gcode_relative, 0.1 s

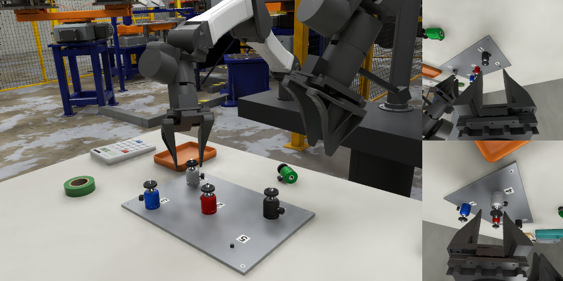R 596 -103 57, 28 49 -83, -89 46 -2, 47. L 497 143 136, 47 -17 -87, 33 94 0, 44. Camera 973 473 354, -57 -75 -34, -78 62 -5

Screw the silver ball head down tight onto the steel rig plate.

T1 G91 G1 X-5.8 Y0.0 Z-6.2 A-0.1 B1.7 C-12.4 S29.0
T2 G91 G1 X0.1 Y0.0 Z0.0
